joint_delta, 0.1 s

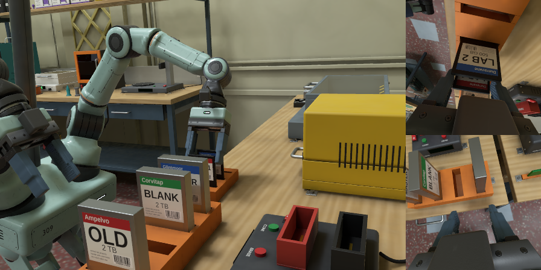R joints 108 42 132 119 110 -63 -147, 329 -326 166, 58 0 -82, 0 -100 0, 58. L joints -40 33 -41 81 34 67 79, 430 35 95, 0 -51 -86, 100 0 0, 69. Torso joints 272. Camera 804 -738 382, -42 87 -26, 91 42 -6

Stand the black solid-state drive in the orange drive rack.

L504503502506503492494490
